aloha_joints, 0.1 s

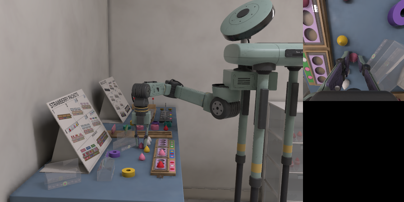R joints 50 97 -81 122 101 -94 -18, 623 80 29, 0 0 -100, 100 0 0, 22. Torso joints 593. Base. Camera 491 1388 447, 6 -98 -16, -100 -7 1
[0.876, 1.699, -1.409, 2.121, 1.766, -1.639, -0.308, 0.19, 0.593, 0.000, 0.000, 0.000]

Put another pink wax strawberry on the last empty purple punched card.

[0.875, 1.707, -1.391, 2.116, 1.781, -1.650, -0.309, 0.15, 0.593, 0.000, 0.000, 0.000]
